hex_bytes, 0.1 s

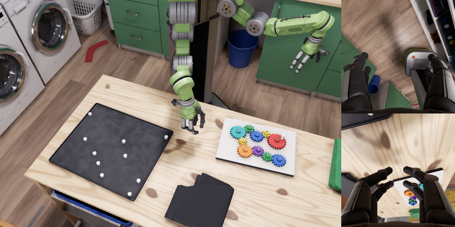R 66 1037 749, 22 96 -15, 57 0 82, 22, tips 18 -19 146, 18 19 147, -18 19 147, -18 -18 146. L 654 1051 1150, 0 100 0, -85 0 -52, 126, tips 18 74 147, 18 -74 147, -18 -74 147, -18 74 147. Base. Camera 1148, -3 78 62, 100 4 0

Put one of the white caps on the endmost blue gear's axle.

8FD76E7CC7FC8007F1D24800800800800800800800800800800800800800800800800800800000800800800800800800800800800800800800800800800
